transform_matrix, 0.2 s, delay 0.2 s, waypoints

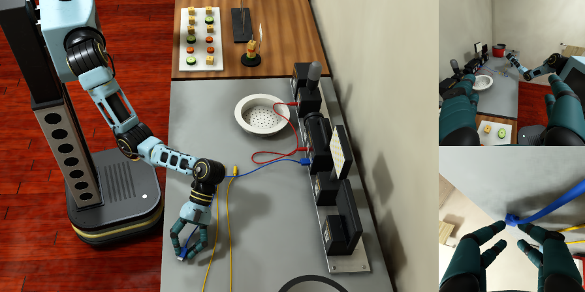R 213 -763 891, -49 -61 -62, 86 -42 -27, 18, tips 18 -17 131, 19 17 131, -19 17 131, -19 -17 131. L 431 64 1239, -18 -96 -22, -98 16 11, 112, tips 19 66 131, 19 -66 131, -19 -66 131, -19 66 131. Base. Camera 149 -1308 1981, 18 61 -77, 96 -29 0
right matrix: 0.099 0.864 -0.493 0.213 0.671 -0.424 -0.609 -0.763 -0.735 -0.270 -0.622 0.891; gripper: 0.018; thumb: 0.018 -0.017 0.131; index: 0.019 0.017 0.131; middle: -0.019 0.017 0.131; ring: -0.019 -0.017 0.131
left matrix: 0.070 -0.981 -0.179 0.431 -0.234 0.158 -0.959 0.064 0.970 0.109 -0.219 1.239; gripper: 0.112; thumb: 0.019 0.066 0.131; index: 0.019 -0.066 0.131; middle: -0.019 -0.066 0.131; ring: -0.019 0.066 0.131
base: 0.000 0.000 0.000

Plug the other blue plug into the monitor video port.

right matrix: 0.262 0.898 -0.355 0.206 0.588 -0.440 -0.679 -0.760 -0.765 -0.031 -0.643 0.886
left matrix: 0.070 -0.981 -0.178 0.431 -0.234 0.158 -0.959 0.064 0.970 0.109 -0.218 1.239
base: 0.000 0.000 0.001
